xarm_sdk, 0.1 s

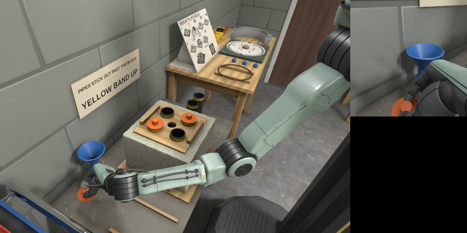R 698 403 87, 48 36 -80, 61 -79 0, 7, tips 18 37 148, 22 74 150, 8 52 80, -13 49 71. Base. Camera 242 674 800, 33 -71 -62, -89 -46 6
arm.set_servo_cartesian([697.8, 403.2, 86.8, 179.9, -37.0, 37.5])
arm.set_gripper_position(52)
arm.move_thumb(17.6, 37.1, 147.8)
arm.move_index(21.9, 74.1, 149.6)
arm.move_middle(8.5, 52.4, 80.0)
arm.move_ring(-13.2, 49.2, 71.4)
base.move(0.0, 0.0, 0.0)

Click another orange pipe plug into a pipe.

arm.set_servo_cartesian([678.3, 396.9, 131.9, 180.0, -36.9, 35.6])
arm.set_gripper_position(0)
arm.move_thumb(24.8, 69.2, 135.7)
arm.move_index(27.0, 42.8, 135.4)
arm.move_middle(8.4, 52.3, 77.2)
arm.move_ring(-13.2, 49.9, 68.7)
base.move(-0.1, 0.0, 0.0)
